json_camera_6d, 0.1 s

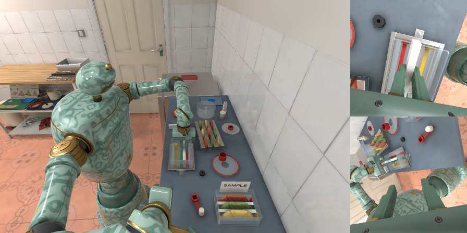R -22 234 498, 14 15 98, -11 98 -13, 46. L 47 170 920, 3 87 49, -100 2 4, 13. Base. Camera 790, -4 -80 -59
{"right": {"position": [-0.022, 0.234, 0.498], "rotation": [0.983, 0.091, -0.156, -0.112, 0.985, -0.132], "gripper": 0.046}, "left": {"position": [0.047, 0.170, 0.920], "rotation": [-0.029, 0.494, -0.869, -0.999, 0.015, 0.042], "gripper": 0.013}, "base": [0.000, 0.000, 0.000]}

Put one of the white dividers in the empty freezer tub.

{"right": {"position": [-0.022, 0.234, 0.498], "rotation": [0.983, 0.091, -0.157, -0.112, 0.985, -0.132], "gripper": 0.046}, "left": {"position": [0.046, 0.166, 0.912], "rotation": [-0.025, 0.578, -0.816, -0.999, 0.015, 0.042], "gripper": 0.009}, "base": [0.000, 0.000, 0.000]}
